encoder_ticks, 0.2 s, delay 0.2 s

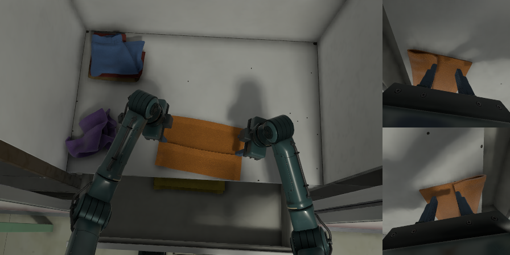R joints 30 14 -21 84 41 -100 123, 496 -136 823, 0 32 -95, -99 14 5, 44. L joints 41 6 -28 68 36 -101 109, 528 97 826, -7 -21 -98, 99 -13 -4, 45. Torso joints 425. Base. Camera 237 15 1916, 27 0 -96, 5 -100 1
2392,2204,1805,2999,2514,908,3444,44,2518,2119,1728,2822,2458,896,3291,45,425,0,0,2048

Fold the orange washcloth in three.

2471,2176,1761,2886,2463,916,3432,44,2585,2082,1712,2690,2434,944,3262,46,425,0,0,2048
